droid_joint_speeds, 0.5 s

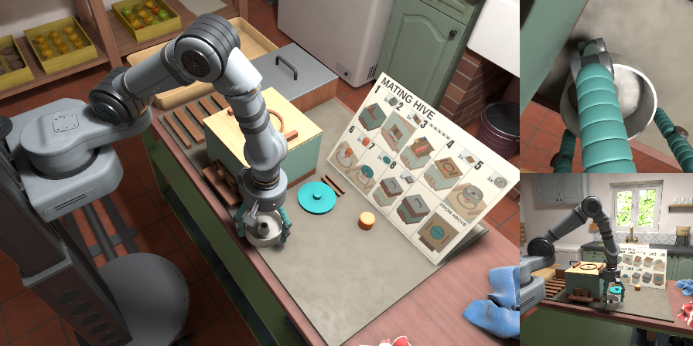R joints 9 46 44 117 -6 22 -138, 401 -302 39, -1 0 -100, 98 -22 -1, 109. Torso joints 807. Camera 85 -747 942, 35 52 -78, 83 -56 0

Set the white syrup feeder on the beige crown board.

[0.01, -0.01, -0.01, 0.00, 0.00, 0.01, -0.01, 0.25, 0.000]
